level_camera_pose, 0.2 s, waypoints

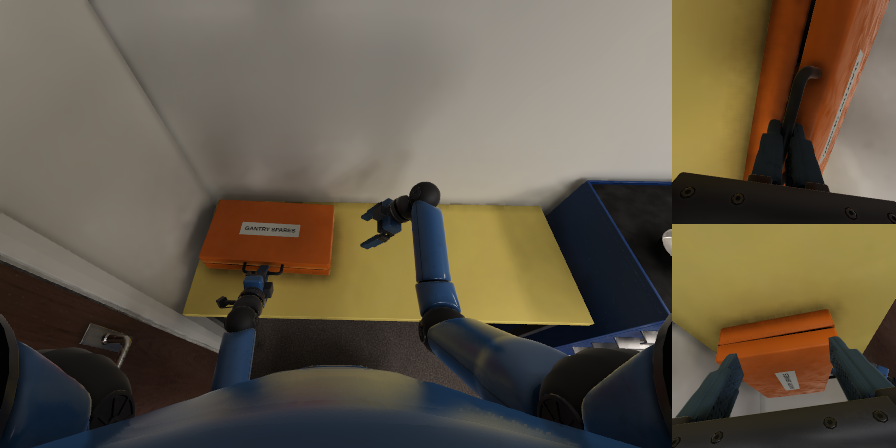R 95 736 446, -58 81 4, -7 0 -100, 91. L -227 821 348, 1 56 83, 0 -83 56, 11. Base. Head 0 57. Camera 887, 0 84 54, 100 0 0
R524684361442581504493500400091 L443705337501556583500417556011 B500500500 E500500

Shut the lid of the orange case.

L444706337501556583500417556010
